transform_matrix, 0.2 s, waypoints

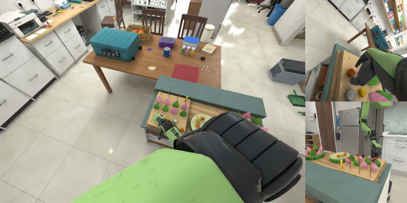R 373 -227 78, 9 -30 -95, 96 28 0, 24, tips 15 20 124, 15 74 126, 6 44 74, -10 40 66. Base. Head -28 58. Camera 111 -32 896, 47 -25 -85, -47 -88 0
matrix: -0.270 0.959 0.089 0.373 0.912 0.285 -0.295 -0.227 -0.309 0.002 -0.951 0.078; gripper: 0.024; thumb: 0.015 0.020 0.124; index: 0.015 0.074 0.126; middle: 0.006 0.044 0.074; ring: -0.010 0.040 0.066
base: 0.000 0.000 0.000
head: -0.490 1.011

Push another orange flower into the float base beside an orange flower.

matrix: -0.271 0.958 0.090 0.374 0.912 0.285 -0.294 -0.228 -0.307 0.003 -0.952 0.060; gripper: 0.025; thumb: 0.015 0.019 0.124; index: 0.015 0.075 0.126
base: 0.000 0.000 -0.001
